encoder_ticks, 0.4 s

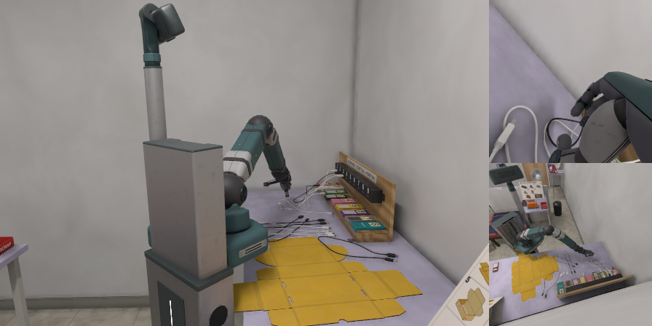R joints -24 55 81 -14 -14, 746 315 73, 40 2 -92, 76 55 35, 18, tips 17 24 106, 17 70 108, 6 43 74. Torso joints 590. Base. Camera -574 -739 580, 68 71 -20, 72 -70 -3
1773,2678,2964,1883,1892,18,17,24,106,17,70,108,6,43,74,590,0,0,2048

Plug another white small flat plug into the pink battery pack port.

1795,2652,3032,1844,2189,17,17,24,107,17,70,108,6,44,74,590,0,0,2048
